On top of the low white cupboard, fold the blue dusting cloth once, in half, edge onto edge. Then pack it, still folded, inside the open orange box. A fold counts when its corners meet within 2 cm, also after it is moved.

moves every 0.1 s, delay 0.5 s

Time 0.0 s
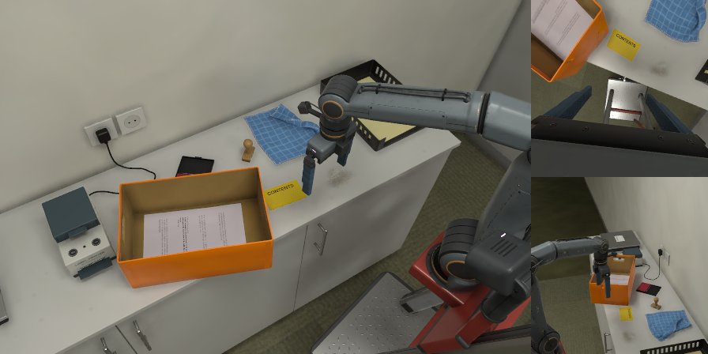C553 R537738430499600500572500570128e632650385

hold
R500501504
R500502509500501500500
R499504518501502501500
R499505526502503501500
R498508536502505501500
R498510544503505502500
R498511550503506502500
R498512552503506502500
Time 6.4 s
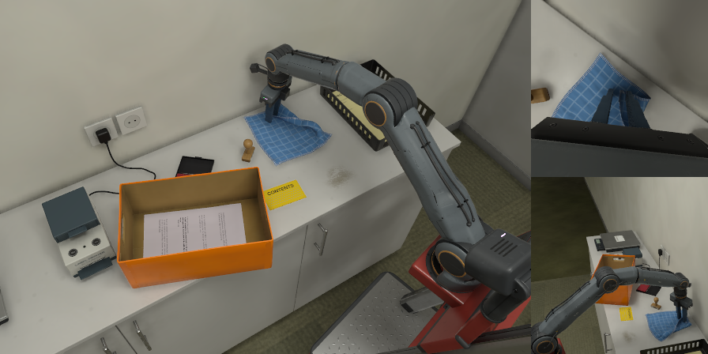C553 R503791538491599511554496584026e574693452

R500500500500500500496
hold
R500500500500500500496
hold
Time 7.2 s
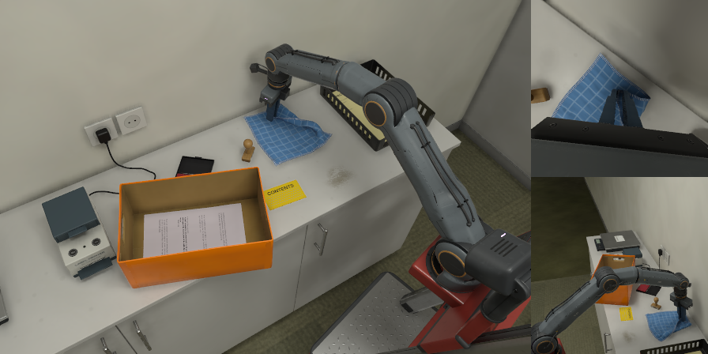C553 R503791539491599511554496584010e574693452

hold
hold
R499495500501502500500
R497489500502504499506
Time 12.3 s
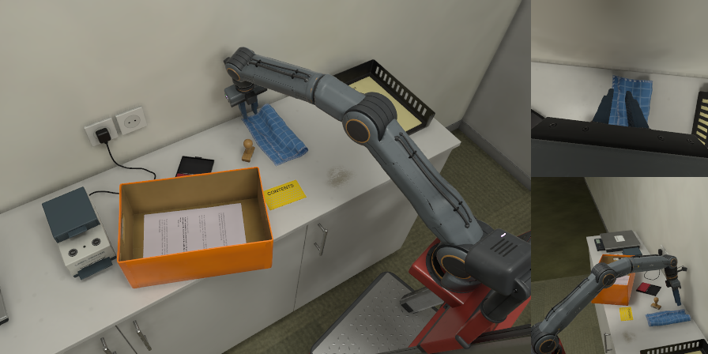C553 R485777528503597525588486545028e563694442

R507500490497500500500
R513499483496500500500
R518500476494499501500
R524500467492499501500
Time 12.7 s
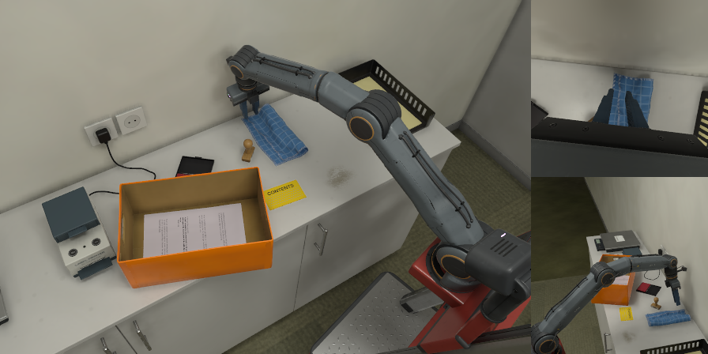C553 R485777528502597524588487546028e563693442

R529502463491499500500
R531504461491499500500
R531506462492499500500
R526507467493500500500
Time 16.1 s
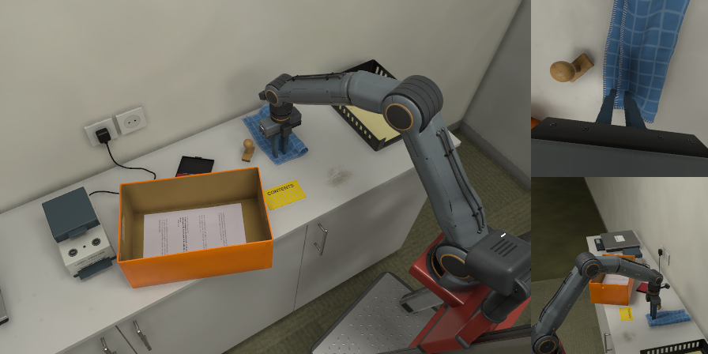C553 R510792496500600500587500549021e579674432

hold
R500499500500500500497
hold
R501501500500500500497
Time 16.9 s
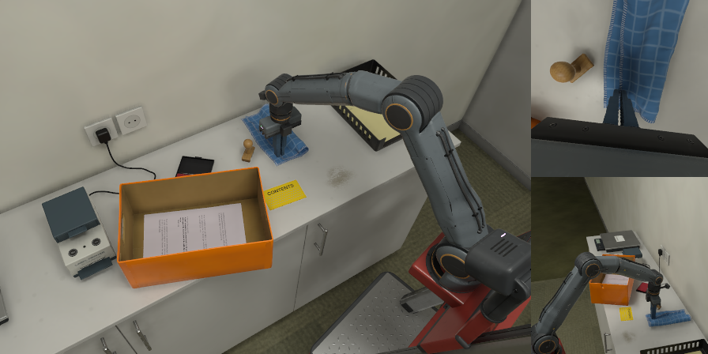C553 R510792496500600500587500549004e579674432

R500503500500500500506
hold
hold
hold
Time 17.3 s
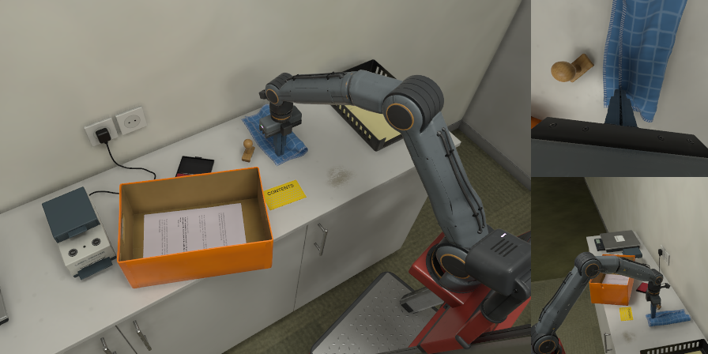C553 R510791496500600500587500549002e579673432

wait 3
R499498499501500499500
R497492497503500497500
R493487495505500494500
R489486493506500491500
R487494491506500491500
R487502490505500492500
R490508493504500495500
R494511497
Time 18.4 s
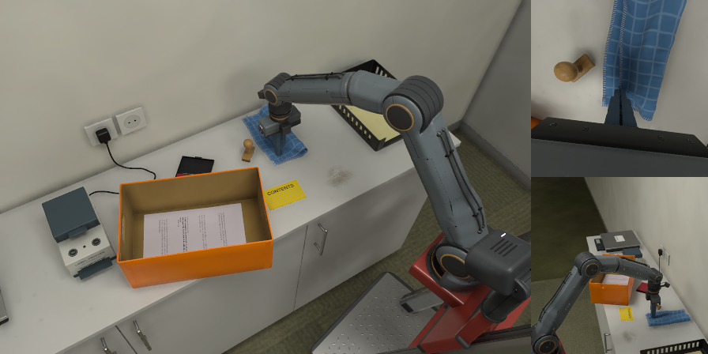C553 R509790496502600502587497549002e579673431

R499507499
R500502499500500500500
hold
hold
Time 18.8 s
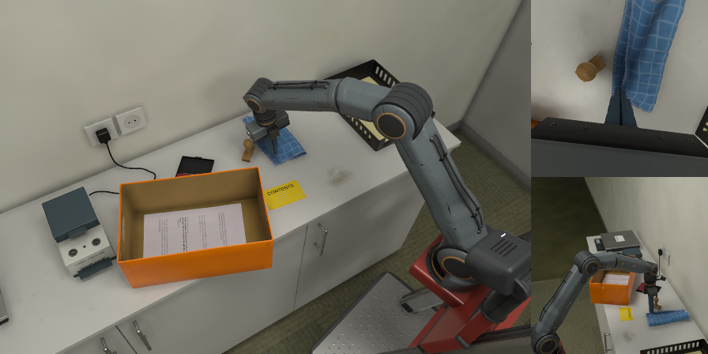C553 R503787491516598511586481548002e571677427

R500500500500500500534
hold
hold
hold
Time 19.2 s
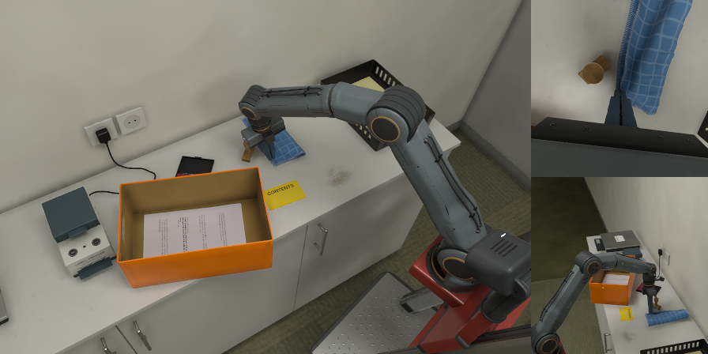C553 R503790491516598512585480548002e570677427

hold
hold
R500499500
R499495499
R498489499
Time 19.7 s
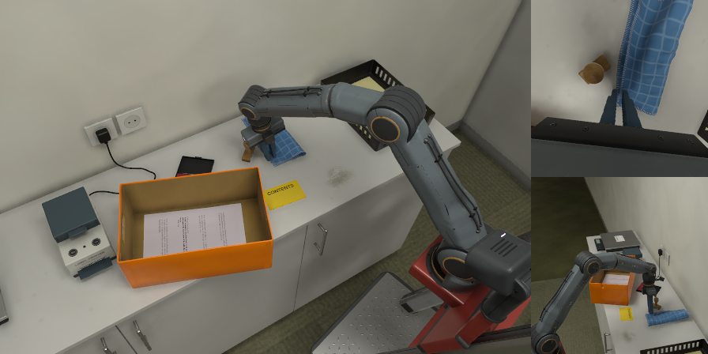C553 R503790491517598512585480548023e570677427

R497482499
R497478499500498500500
R499481502499491500500
R501488506497483500500
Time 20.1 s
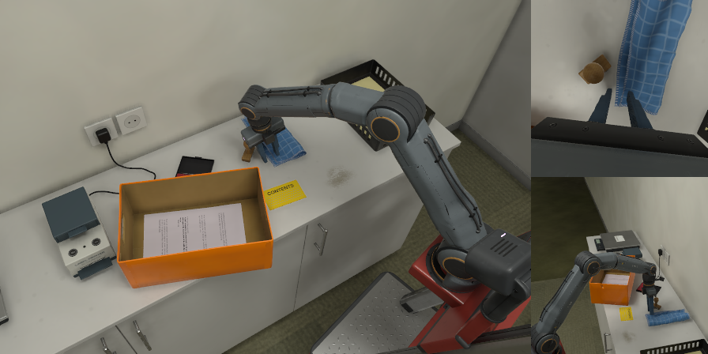C553 R503789491517598512585480548036e570677427

R502493508496476500500
R502495507495470501500
R503497508495468501500
R503498510495468501500
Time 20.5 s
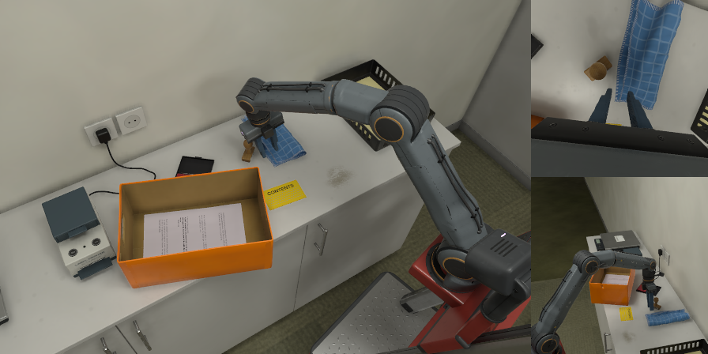C553 R502781491516598513582480553036e572675426

R503499510495468501500
R504499510495467501500
R504499510495467501500
R504499510495468501500
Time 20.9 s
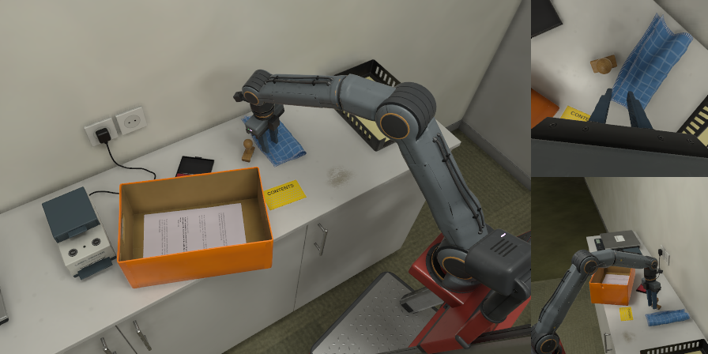C553 R503778494510599511553485583036e575673427

R505499509495468501500
R504499508496468501500
R504499508496473501500
R503499506497479501500
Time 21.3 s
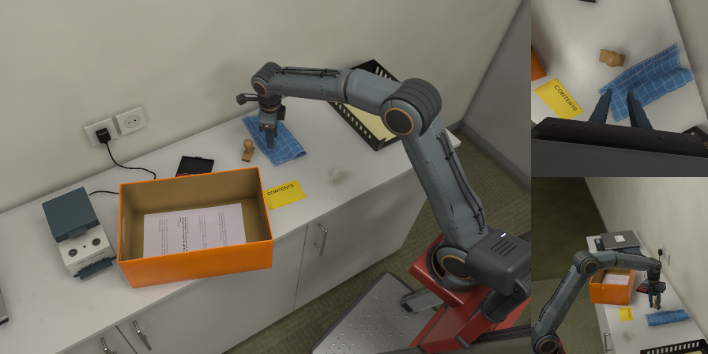C553 R504778498504600508513492599036e577673429

R502500504498488500500
hold
R500500500500499500500
hold
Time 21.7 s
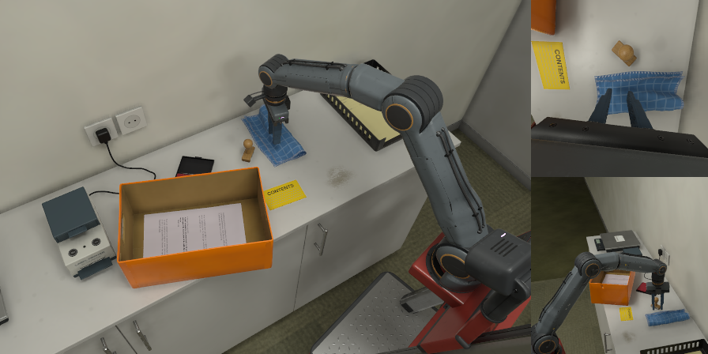C553 R506778502501600502466498594036e579674432

hold
R501503497
R503507494
R505512490500499500500
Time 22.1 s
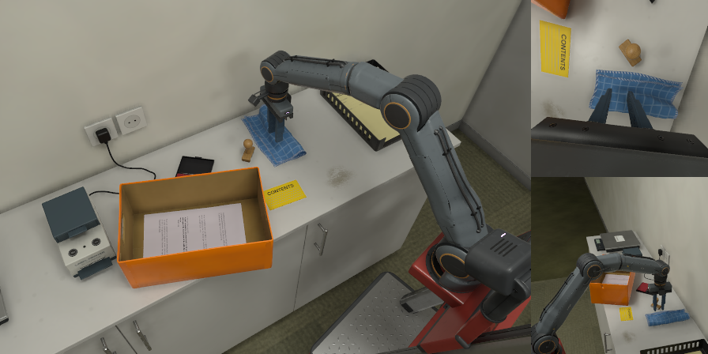C553 R507778503500600500451500587036e579675434

R507515488
R507517487500499500500
R507518488500498500500
R505517491
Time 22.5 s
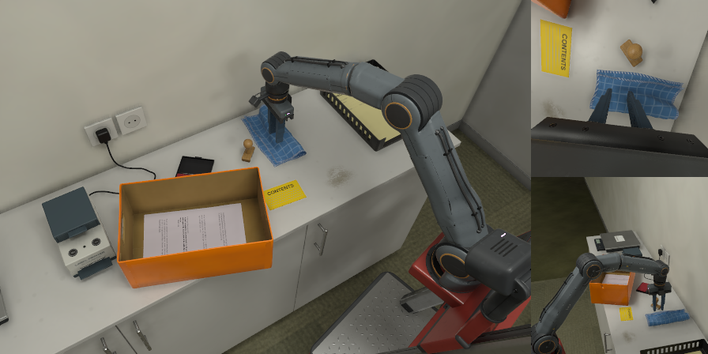C553 R507779503500600500451500587036e579674434

R502516495
R500514498
R500510500
R500505500
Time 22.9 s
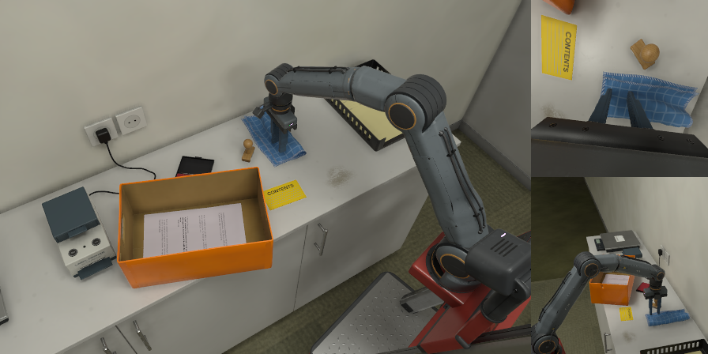C553 R510787497500600500449500586036e581672431

hold
hold
hold
R500502500500500500496
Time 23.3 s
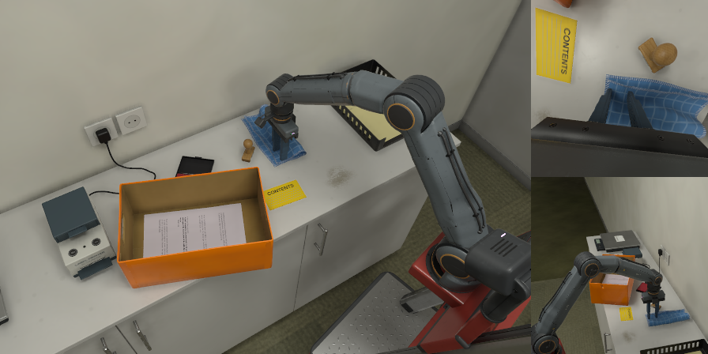C553 R511792495500600500449500586036e580673432

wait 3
R500502500500500500496
hold
R501502500500500500496
hold
R500502500500500500496
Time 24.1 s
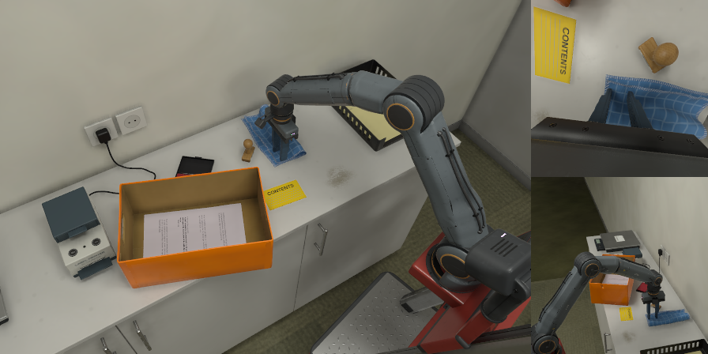C553 R510792495500600500449500586032e580673432

hold
R500502500500500500496
hold
R500502500500500500496
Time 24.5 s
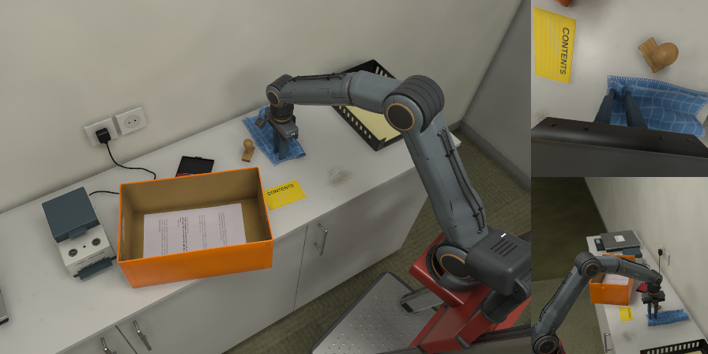C553 R511792495500600500449500586024e580673432

hold
R500502500500500500497
hold
R500502500500500500497
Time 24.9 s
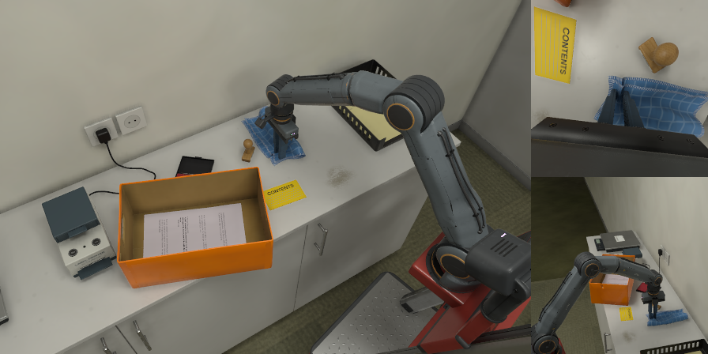C553 R511792495500600500449500586017e580673432

hold
R500503501500500500497
hold
hold
